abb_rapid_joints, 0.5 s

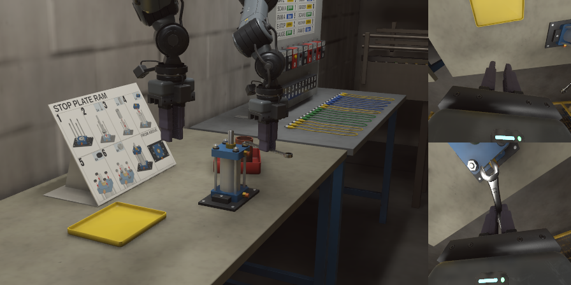R joints 58 -3 -117 100 -71 -36 39, 182 38 179, 0 0 -100, -43 -90 0, 13. L joints 80 63 -121 122 -57 -24 -56, 303 309 255, 0 0 -100, -32 -95 0, 20. Torso joints 713. Base. Camera -311 1336 564, 43 -86 -26, -89 -45 1
T_ROB_R: MoveAbsJ [58.0,-2.6,-116.9,99.9,-70.9,-35.8,39.4], vmax, fine, tool0;
T_ROB_R: g_MoveTo 12.6;
T_ROB_L: MoveAbsJ [80.5,63.1,-121.4,121.9,-56.7,-23.8,-55.9], vmax, fine, tool0;
T_ROB_L: g_MoveTo 20.3;
Set_torso [713.3];
Set_base [0.0,0.0,0.0];

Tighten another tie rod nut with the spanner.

T_ROB_R: MoveAbsJ [57.4,-5.3,-118.3,95.7,-68.6,-34.7,32.5], vmax, fine, tool0;
T_ROB_R: g_MoveTo 6.7;
T_ROB_L: MoveAbsJ [80.6,63.2,-121.4,122.0,-56.8,-23.7,-55.9], vmax, fine, tool0;
Set_base [0.0,-0.1,0.0];
